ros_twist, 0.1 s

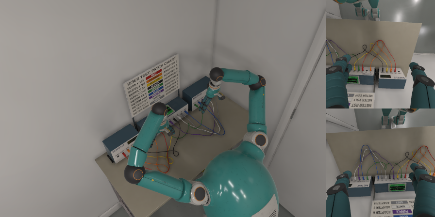R 370 -180 1228, 7 0 -100, 0 100 0, 126, tips 0 -75 145, 12 74 147, -12 74 146. L 372 186 1222, 6 1 -100, 0 100 1, 126, tips 0 75 145, 12 -74 147, -12 -74 147. Base. Camera -299 598 2305, 57 -37 -74, -62 -78 -8

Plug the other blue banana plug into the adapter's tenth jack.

finished: true
